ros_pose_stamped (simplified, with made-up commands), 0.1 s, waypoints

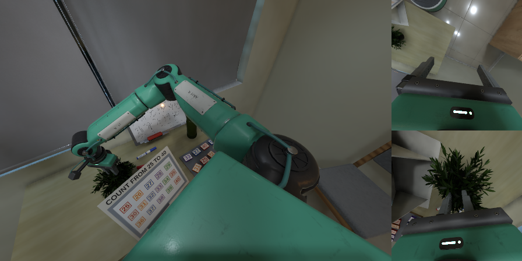R 591 -37 914, 0 -1 -100, 83 55 -1, 26. L 503 498 1304, 0 0 -100, 0 100 0, 110. Base. Head -50 45. Camera 106 -60 1484, 45 -54 -71, -77 -64 0
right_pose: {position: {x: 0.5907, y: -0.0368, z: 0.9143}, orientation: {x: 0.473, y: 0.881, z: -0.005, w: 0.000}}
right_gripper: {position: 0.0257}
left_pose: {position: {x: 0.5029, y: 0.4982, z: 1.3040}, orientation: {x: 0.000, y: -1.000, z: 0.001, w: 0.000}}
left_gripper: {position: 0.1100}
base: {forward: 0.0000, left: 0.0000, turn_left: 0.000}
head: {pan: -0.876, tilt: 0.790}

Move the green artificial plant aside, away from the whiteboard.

right_pose: {position: {x: 0.5902, y: -0.0373, z: 0.9097}, orientation: {x: 0.475, y: 0.880, z: -0.003, w: 0.000}}
right_gripper: {position: 0.0517}
left_pose: {position: {x: 0.5040, y: 0.4975, z: 1.3037}, orientation: {x: 0.000, y: -1.000, z: 0.000, w: 0.000}}
base: {forward: 0.0003, left: 0.0004, turn_left: 0.001}
head: {pan: -0.865, tilt: 0.788}
